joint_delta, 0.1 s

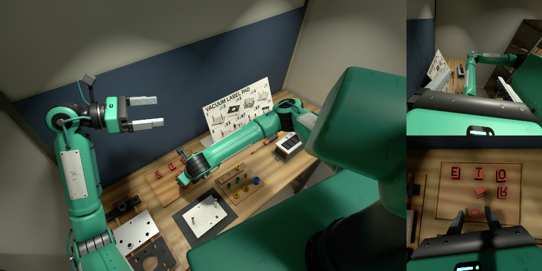R joints 74 16 -105 103 -136 67 75, 543 54 918, 40 19 -90, 42 -91 0, 50. L joints 46 20 -7 109 -70 89 -21, 518 106 1343, -13 -98 -16, -98 11 14, 110. Torso joints 756. Camera 78 161 1696, 62 -27 -73, -43 -90 -2

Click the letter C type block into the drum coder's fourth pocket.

R496499499496497499502500
